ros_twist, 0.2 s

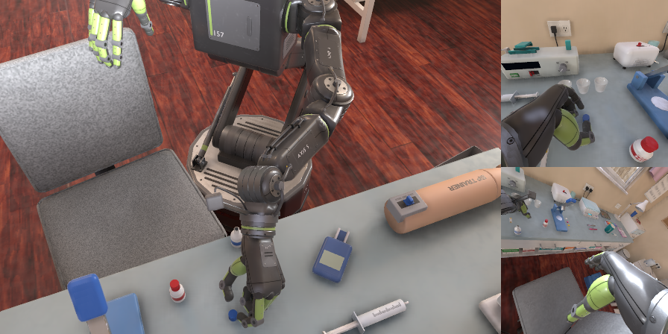R 492 -20 273, 0 0 -100, 100 0 0, 96, tips 15 -12 123, 21 106 124, 4 106 125, -13 107 122, -28 104 102. L 797 332 23, 52 -29 -80, -57 -82 -8, 14, tips 17 -26 106, 17 -67 108, 6 -44 74, -10 -40 66, -21 -39 60. Camera 1031 474 720, -59 -27 -76, -41 91 -1

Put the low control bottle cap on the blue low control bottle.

right_twist: {linear: {x: 0.000, y: 0.000, z: 0.000}, angular: {x: 0.00, y: 0.00, z: 0.00}}
right_gripper: {position: 0.096}
right_thumb: {thumb_x: 0.000, thumb_y: 0.000, thumb_z: 0.000}
right_index: {index_x: 0.000, index_y: 0.000, index_z: 0.000}
right_middle: {middle_x: 0.000, middle_y: 0.000, middle_z: 0.000}
right_ring: {ring_x: 0.000, ring_y: 0.000, ring_z: 0.000}
right_little: {little_x: 0.000, little_y: 0.000, little_z: 0.000}
left_twist: {linear: {x: 0.020, y: -0.010, z: -0.062}, angular: {x: 0.00, y: 0.00, z: 0.00}}
left_gripper: {position: 0.015}
left_thumb: {thumb_x: 0.000, thumb_y: 0.000, thumb_z: 0.000}
left_index: {index_x: 0.000, index_y: 0.000, index_z: 0.000}
left_middle: {middle_x: 0.000, middle_y: 0.000, middle_z: 0.000}
left_ring: {ring_x: 0.000, ring_y: 0.000, ring_z: 0.000}
left_little: {little_x: 0.000, little_y: 0.000, little_z: 0.000}
